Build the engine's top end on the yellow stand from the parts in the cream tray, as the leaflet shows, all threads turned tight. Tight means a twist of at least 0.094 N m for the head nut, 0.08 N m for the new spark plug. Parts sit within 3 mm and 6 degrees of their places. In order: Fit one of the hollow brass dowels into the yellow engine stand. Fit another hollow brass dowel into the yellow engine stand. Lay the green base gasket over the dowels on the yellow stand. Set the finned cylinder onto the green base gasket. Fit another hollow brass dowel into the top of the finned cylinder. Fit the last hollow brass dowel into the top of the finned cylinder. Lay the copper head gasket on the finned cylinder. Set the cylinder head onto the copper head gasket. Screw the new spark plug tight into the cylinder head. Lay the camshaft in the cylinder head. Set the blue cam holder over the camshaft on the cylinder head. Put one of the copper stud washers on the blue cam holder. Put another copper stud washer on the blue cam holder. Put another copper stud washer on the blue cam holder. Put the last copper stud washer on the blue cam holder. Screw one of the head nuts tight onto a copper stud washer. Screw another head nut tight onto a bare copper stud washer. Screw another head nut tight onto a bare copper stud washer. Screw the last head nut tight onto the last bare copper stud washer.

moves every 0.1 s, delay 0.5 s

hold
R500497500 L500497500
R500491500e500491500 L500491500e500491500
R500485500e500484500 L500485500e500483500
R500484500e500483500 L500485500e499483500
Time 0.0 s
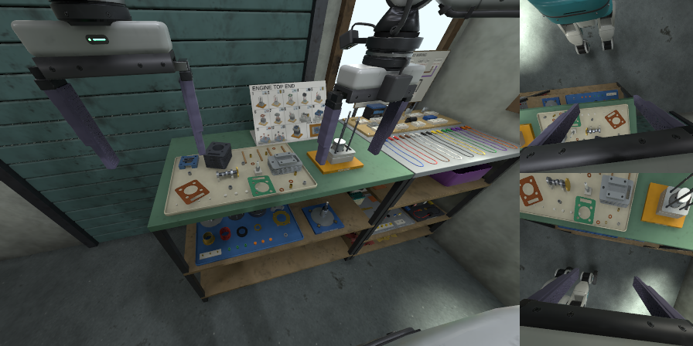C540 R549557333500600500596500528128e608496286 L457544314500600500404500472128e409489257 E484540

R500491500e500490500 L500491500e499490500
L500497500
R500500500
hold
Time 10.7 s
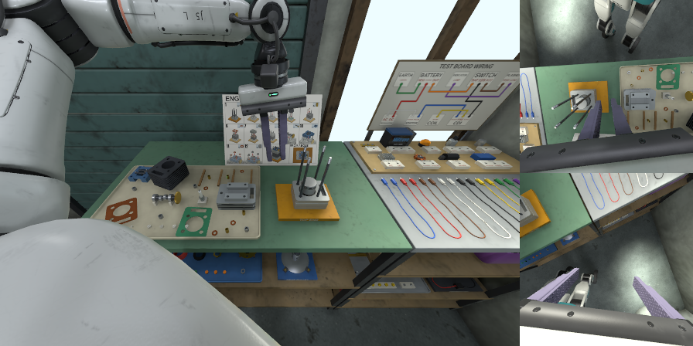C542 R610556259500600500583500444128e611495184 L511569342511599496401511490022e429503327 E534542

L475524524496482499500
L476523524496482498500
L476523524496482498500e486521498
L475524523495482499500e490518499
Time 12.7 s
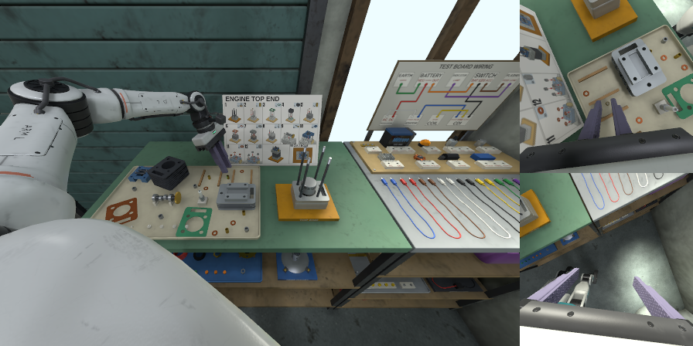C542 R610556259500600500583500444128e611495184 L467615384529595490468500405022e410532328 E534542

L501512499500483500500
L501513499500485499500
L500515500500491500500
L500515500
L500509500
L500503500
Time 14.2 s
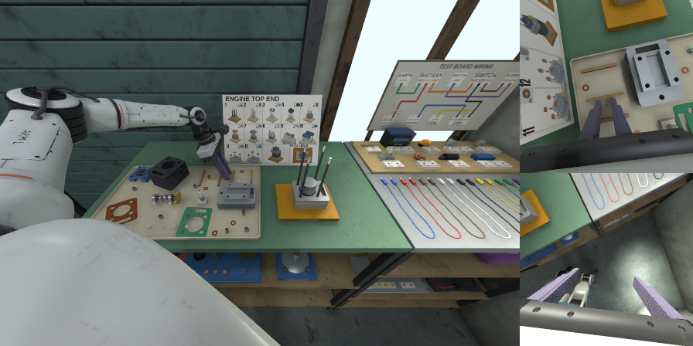C542 R610556259500600500583500444128e611495184 L468624383531595498494500400022e407534327 E534542

L500488500
L501475500
L507466496500498500500
L515463491500495500500
L526464485500490501500
L535468480499487502500
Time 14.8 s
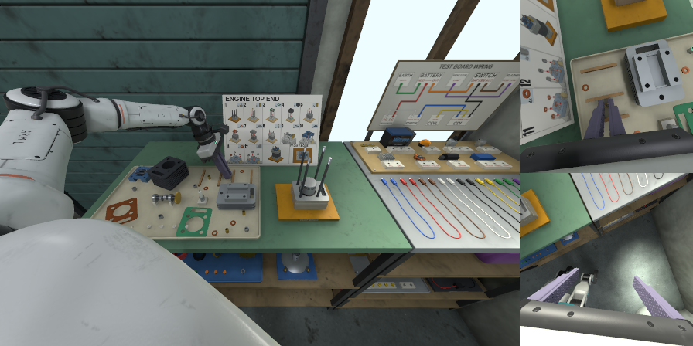C542 R610556259500600500583500444128e611495184 L468624383531595498494500400010e407534327 E534542

L539471478499486501500
L539472478499486501500
L539472478500485501500e515481505
L539471478500485500500e518478505
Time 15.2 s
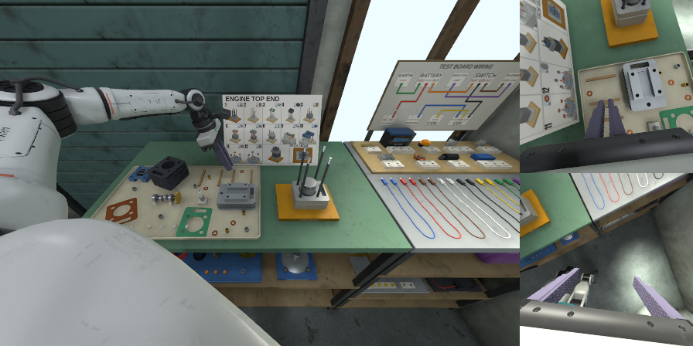C542 R610556259500600500583500444128e611495184 L473608381531595500500500400010e404531325 E534542

L539471478500485500500e523478506
L539471478499485500500e525477505
L539472478499486499500e528476504
L539471478500486499500
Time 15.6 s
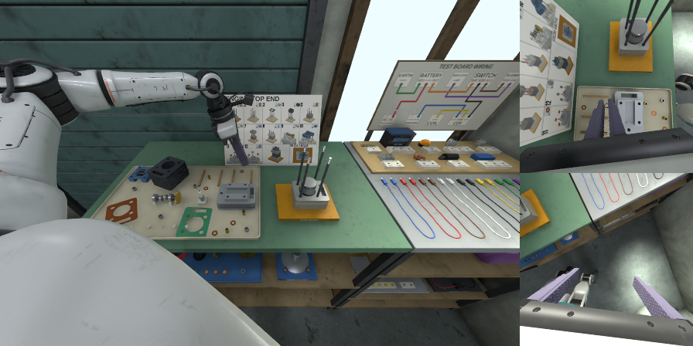C542 R610556259500600500583500444128e611495184 L490595371528596506521500402010e407526326 E534542

L539471478501485499500
L539472478500485499500
L538472479500486498500
L535476480501487498500e534476492
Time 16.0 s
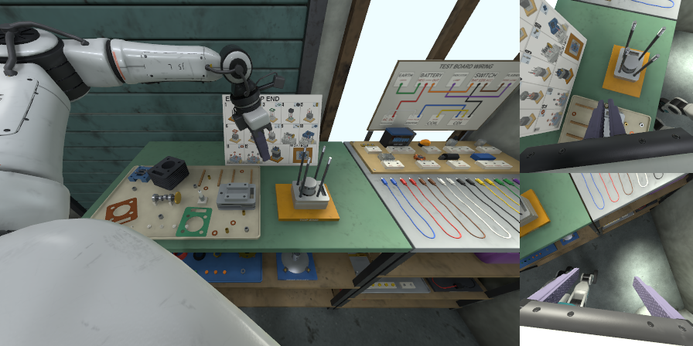C542 R610556259500600500583500444128e611495184 L507582362525596512542500409010e417515328 E534542

L526487485501490498500
L516499491500494499500
L507503497
L502502499
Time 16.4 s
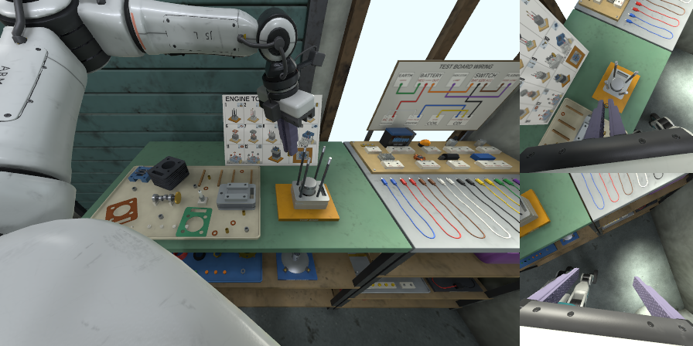C542 R610556259500600500583500444128e611495184 L524570352523596518561500421010e432505329 E534542

hold
hold
hold
hold
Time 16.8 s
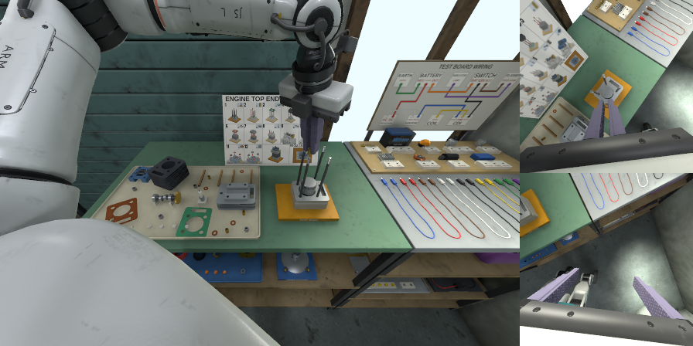C542 R610556259500600500583500444128e611495184 L534565346522595522571500429010e444497326 E534542

hold
L500504501
L500509502500499500500
L500510501
L501507500
L500504500
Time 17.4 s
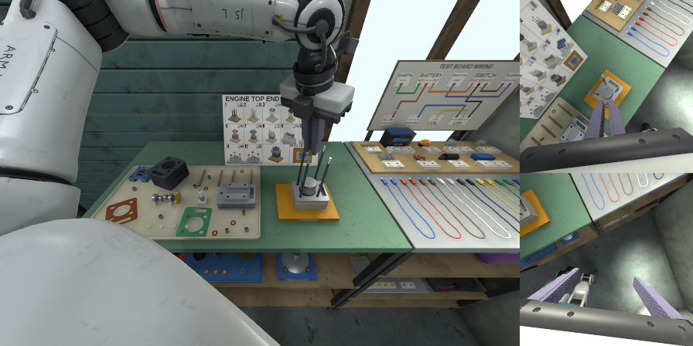C542 R610556259500600500583500444128e611495184 L534566346522595522571500429010e444497326 E534542

hold
hold
hold
L500511500
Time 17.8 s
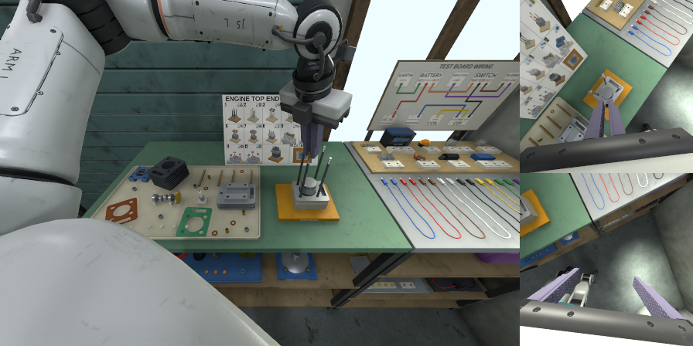C542 R610556259500600500583500444128e611495184 L534569346522595522571500430010e445498327 E534542

L500523500
L500533500
L500538500
L500542500e507512506
L500542500
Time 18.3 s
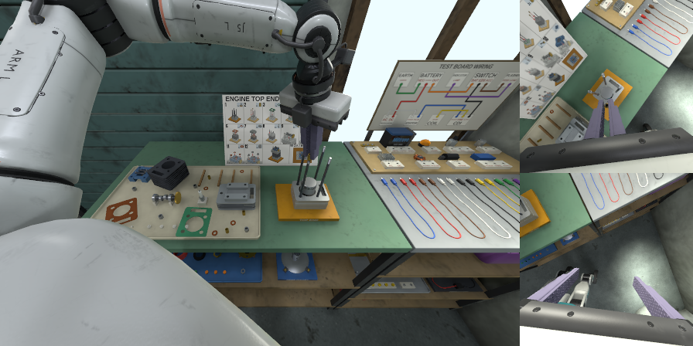C542 R610556259500600500583500444128e611495184 L534570346522595522571500430010e445499327 E534542

L500541500
L500539500
L500532500
L500524500
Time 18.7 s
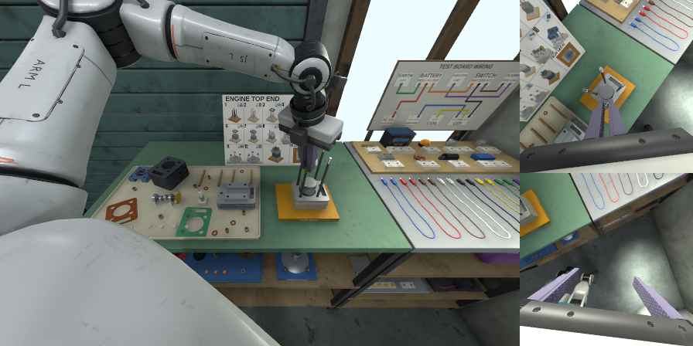C542 R610556259500600500583500444128e611495184 L534583346522595522571500430010e446503330 E534542

L500516500
L500511500
hold
hold
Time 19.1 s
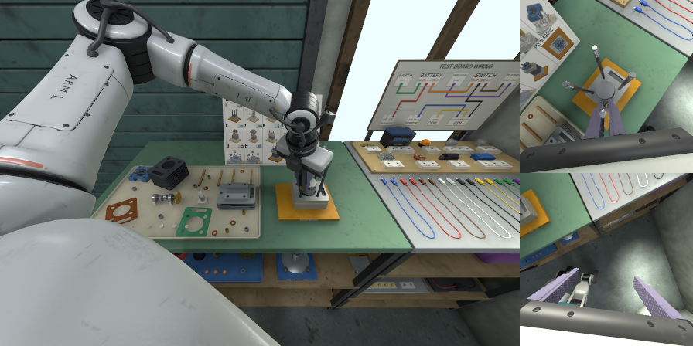C542 R610556259500600500583500444128e611495184 L534601346522595522571500430010e450510333 E534542

L499501500500500501510
hold
L500501500500500500500
hold
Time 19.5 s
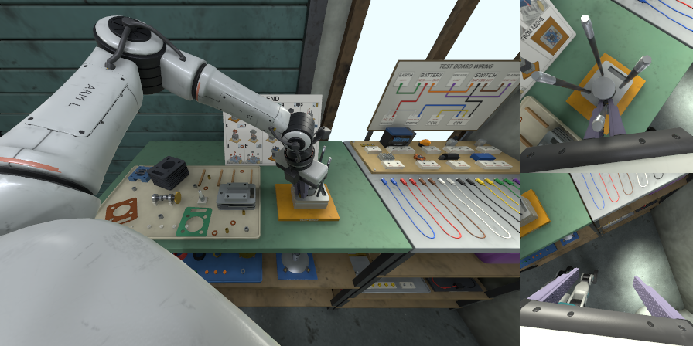C542 R610556259500600500583500444128e611495184 L534609346522595522571500430010e451513334 E534542

hold
hold
L500487500
L500474500e494486495
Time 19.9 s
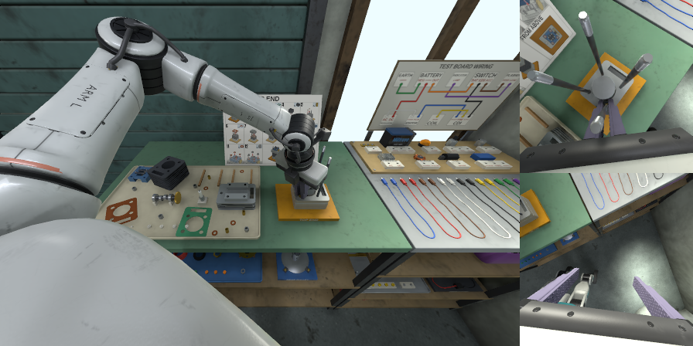C542 R610556259500600500583500444128e611495184 L534609346521595522571500430019e452513334 E534542

L500463500e493482493
L500458500e492482493
L500455500
L500455500
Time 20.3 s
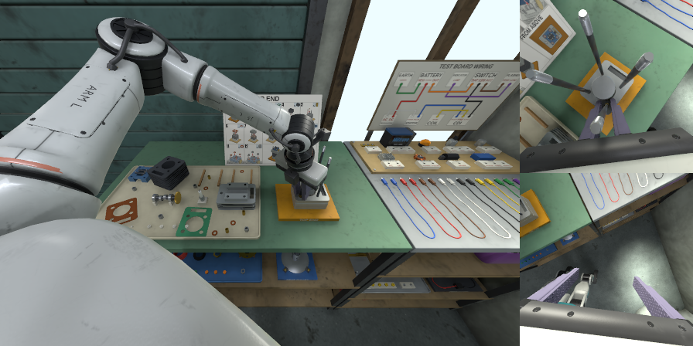C542 R610556259500600500583500444128e611495184 L534609346521595522571500430020e452514334 E534542

L500455501
L500456500500500501503
L496463498500503501500
L492472496500506502500
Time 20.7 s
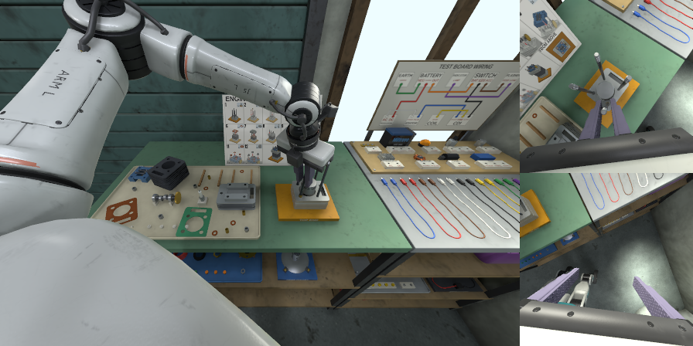C542 R610556259500600500583500444128e611495184 L534592346522595522571500430020e448507331 E534542

L489485496500511504500
L488498496500516505500
L486507495499518505500e489505501
L484510494499518505500
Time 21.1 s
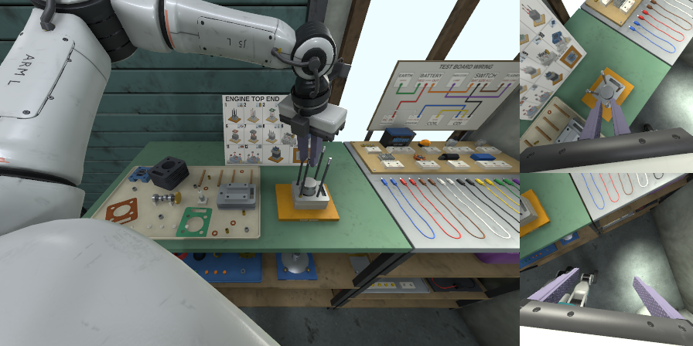C542 R610556259500600500583500444128e611495184 L534573346521595522571500429020e445501328 E534542

L484510493499518505500
L484511492499519504500
L483512493499519504500
L483512494499519504500
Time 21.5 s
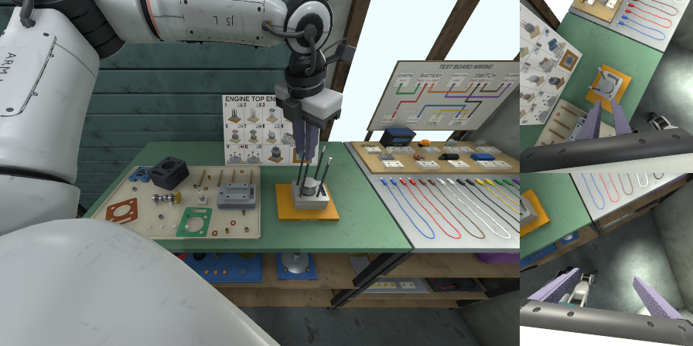C542 R610556259500600500583500444128e611495184 L529568344520596518556504417023e441500327 E534542

L484511493498519504500
L484511493498519503500
L483511493498518503500
L483511493499518503500e488507500
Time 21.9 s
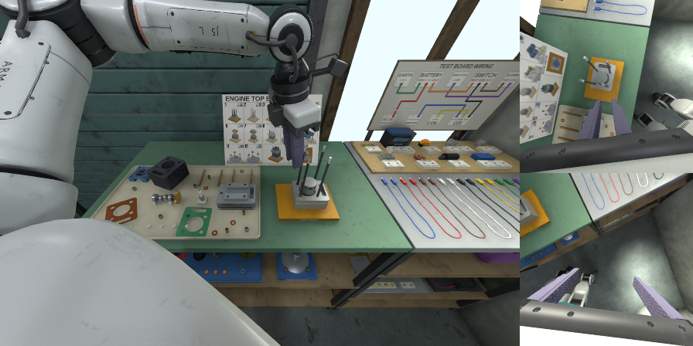C542 R610556259500600500583500444128e611495184 L522572341518598511529506405023e436503328 E534542

L483511493498519502500e488507500
L483511493498519502500e488509500
L483511493498519502500e489510500
L484511493498519501500e489511500
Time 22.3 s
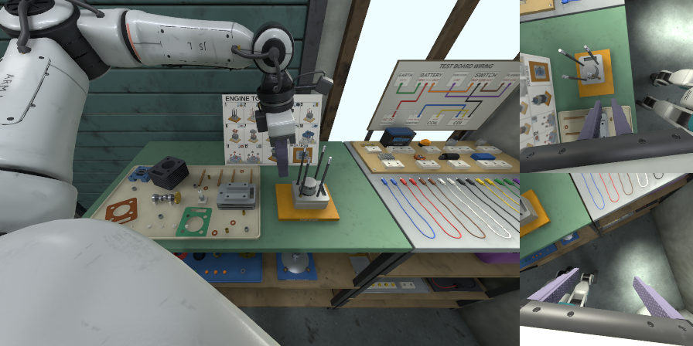C542 R610556259500600500583500444128e611495184 L514577338515599504500504400023e430508330 E534542

L484511493497519501500e488509499
L483511493497519501500
L483510493498519500500
L484510493498519500500
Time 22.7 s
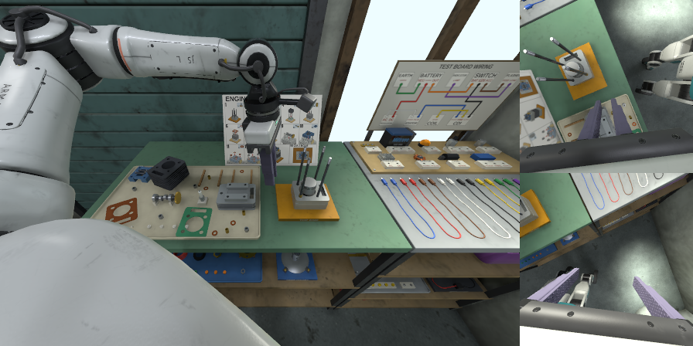C542 R610556259500600500583500444128e611495184 L507582335512599498472502404023e425511330 E534542

L483511493497519500500
L484511493497519500500
L484511493497519499500
L483511493497519499500
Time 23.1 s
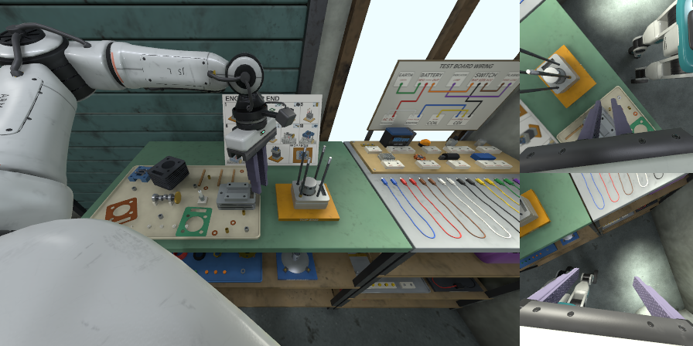C542 R610556259500600500583500444128e611495184 L500587332510599491445498416023e419516329 E534542

L483510494496518499500
L484510494496518498500
L484510493497519498500e491506496
L483511493497519498500e489505495
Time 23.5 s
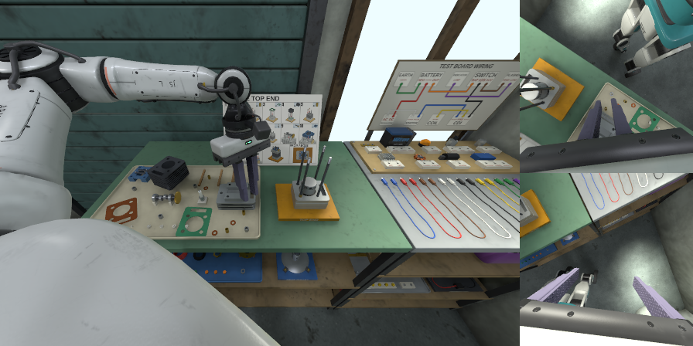C542 R610556259500600500583500444128e611495184 L492592329507599485423495436023e414521328 E534542

L484511493496518497500
L485512494496518497500
L487513495496518497500
L489516495496515497500
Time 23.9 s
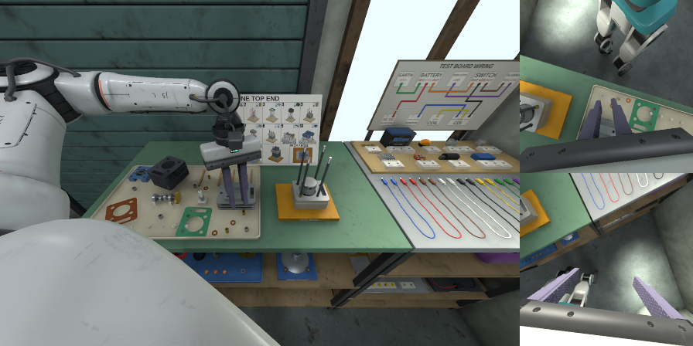C542 R610556259500600500583500444128e611495184 L485596326504597478408495460023e409525327 E534542

L491522496498509498500
L494527498
L497528499
L500524500
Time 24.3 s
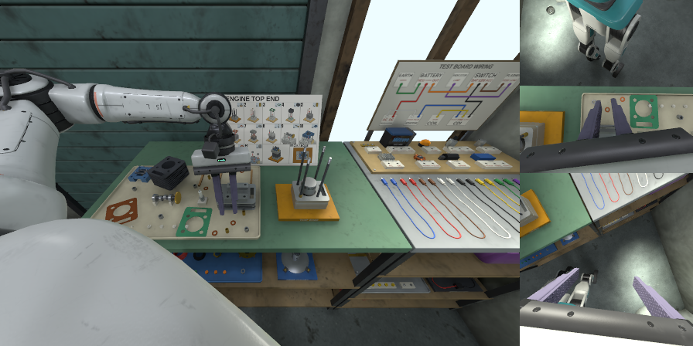C542 R610556259500600500583500444128e611495184 L478602323502596472401498488023e405529325 E534542

L500514500
hold
hold
hold
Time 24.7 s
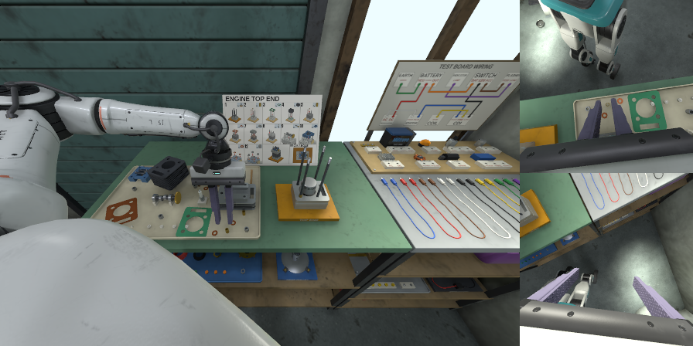C542 R610556259500600500583500444128e611495184 L475612321500595469400500500023e403532324 E534542

L500500501
hold
hold
hold
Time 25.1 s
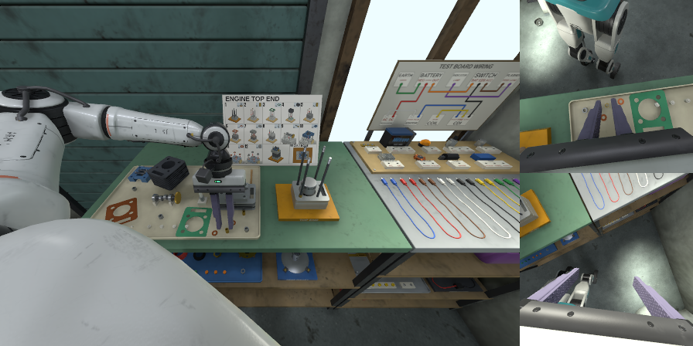C542 R610556259500600500583500444128e611495184 L475617321500595469400500499023e404534325 E534542

L501508500500500501500
L501515501e508499505
L500516501
L500512501
L500507500
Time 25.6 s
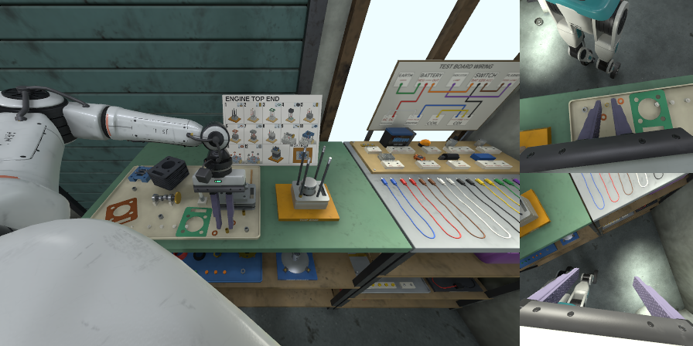C542 R610556259500600500583500444128e611495184 L475617322501595469400500499023e404534325 E534542

hold
hold
L500499500500500500477
hold
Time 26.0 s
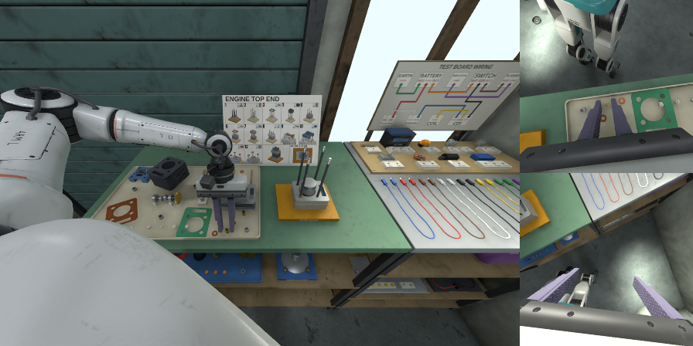C542 R610556259500600500583500444128e611495184 L475623322500595469400499499023e406534326 E534542

hold
hold
hold
hold
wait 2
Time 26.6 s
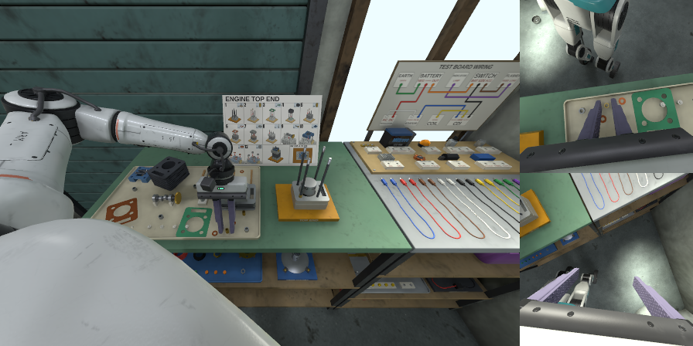C542 R610556259500600500583500444128e611495184 L475624322500595469400499499023e406535326 E534542

L500489500
L500476500
L501466500
L503461501500500500500
L512461507500496500500
L522464513500491501500e514483507
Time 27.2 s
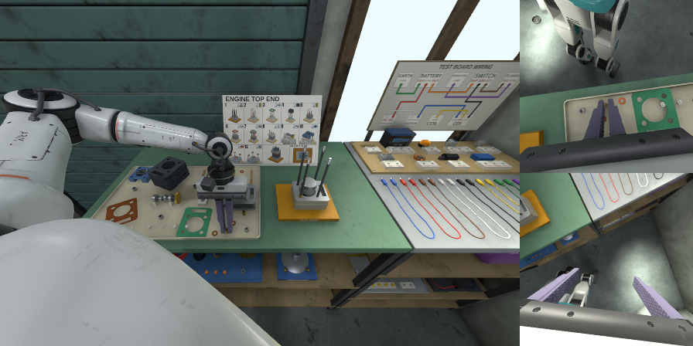C542 R610556259500600500583500444128e611495184 L475624322500595469400499499010e406535326 E534542

L531468519501488501500
L537472523501486500500
L539473524501486500500
L539474524501485500500
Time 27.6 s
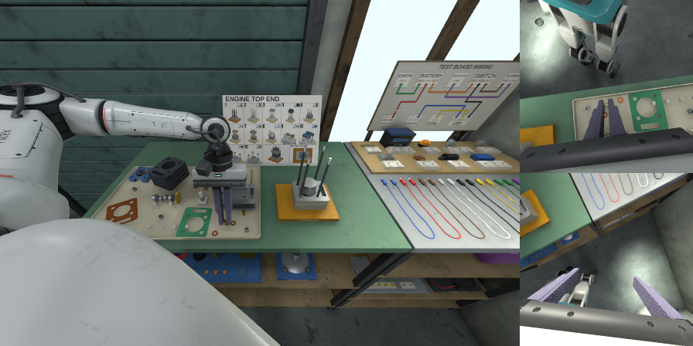C542 R610556259500600500583500444128e611495184 L476610322500595470400500499010e404532325 E534542

L540474524501485499500
L540473523501485499500e532484506
L539473524501485499500e533483504
L539473524501485499500e534485503
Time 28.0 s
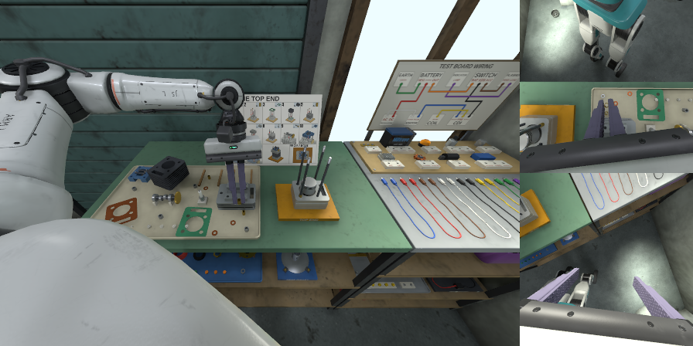C542 R610556259500600500583500444128e611495184 L488595330504596471402499482010e413525329 E534542

L539474524500485499500
L538474524500486499500
L537475523500486499500
L535478521500486499500
